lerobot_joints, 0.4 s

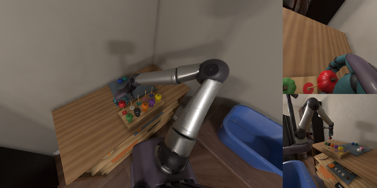R joints 37 44 73 111 -15 35 -54, 423 228 182, 0 0 -100, 5 100 0, 48, tips 14 15 124, 24 78 125, 6 77 125, -10 43 56, -22 42 51. Torso joints 638. Base. Head -8 50. Camera 18 143 759, 63 -9 -77, -14 -99 0
{"j1.pos": 37.1, "j2.pos": 44.0, "j3.pos": 72.8, "j4.pos": 110.5, "j5.pos": -15.0, "j6.pos": 35.3, "j7.pos": -53.7, "grip.pos": 50, "thumb_x.pos": 14.3, "thumb_y.pos": 14.8, "thumb_z.pos": 124.1, "index_x.pos": 23.9, "index_y.pos": 78.2, "index_z.pos": 125.3, "middle_x.pos": 6.1, "middle_y.pos": 77.5, "middle_z.pos": 125.2, "ring_x.pos": -10.2, "ring_y.pos": 42.5, "ring_z.pos": 55.6, "little_x.pos": -22.1, "little_y.pos": 41.6, "little_z.pos": 50.6, "t1.pos": 638.2, "forward.pos": 0.0, "left.pos": 0.0, "turn_left.pos": 0.0, "pan.pos": -8.1, "tilt.pos": 50.2}

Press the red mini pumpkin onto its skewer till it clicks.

{"j1.pos": 35.7, "j2.pos": 45.4, "j3.pos": 70.7, "j4.pos": 111.3, "j5.pos": -16.2, "j6.pos": 32.9, "j7.pos": -54.0, "grip.pos": 35, "thumb_x.pos": 14.5, "thumb_y.pos": 32.0, "thumb_z.pos": 121.2, "index_x.pos": 22.9, "index_y.pos": 69.1, "index_z.pos": 124.2, "middle_x.pos": 6.1, "middle_y.pos": 68.1, "middle_z.pos": 123.2, "ring_x.pos": -10.5, "ring_y.pos": 42.0, "ring_z.pos": 55.9, "little_x.pos": -21.7, "little_y.pos": 41.5, "little_z.pos": 50.5, "t1.pos": 638.2, "forward.pos": 0.0, "left.pos": 0.0, "turn_left.pos": 0.0, "pan.pos": -8.1, "tilt.pos": 50.2}
